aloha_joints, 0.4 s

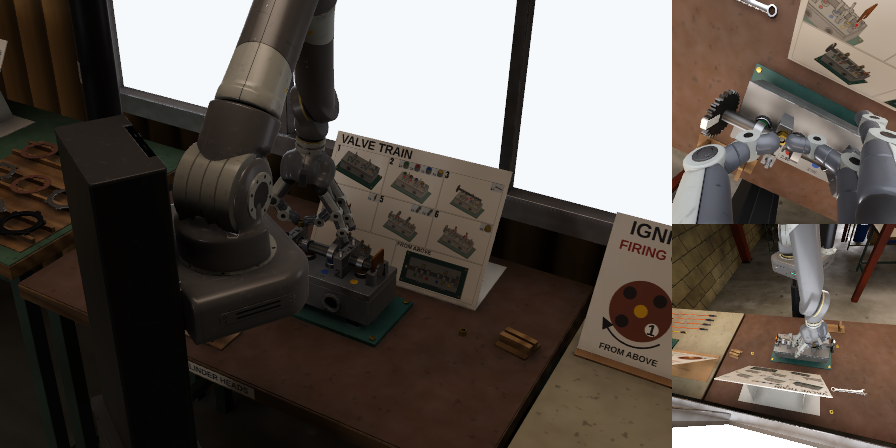R joints -36 40 13 115 -12 31 79, 365 373 160, -9 7 -99, 79 -60 -11, 6, tips 0 -17 158, 30 101 174, 0 12 160, -30 97 175. Torso joints 930. Base. Camera -316 -1042 1078, 41 76 -51, 88 -47 0
[-0.635, 0.697, 0.220, 2.002, -0.206, 0.538, 1.374, 0.04, 0.000, -0.017, 0.158, 0.030, 0.101, 0.174, 0.000, 0.012, 0.160, -0.030, 0.097, 0.175, 0.930, 0.000, 0.000, 0.000]

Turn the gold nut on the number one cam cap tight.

[-0.637, 0.701, 0.220, 1.999, -0.211, 0.540, 1.369, 0.02, 0.000, -0.017, 0.157, 0.030, 0.100, 0.174, 0.000, 0.011, 0.159, -0.030, 0.097, 0.176, 0.930, 0.000, 0.000, 0.000]
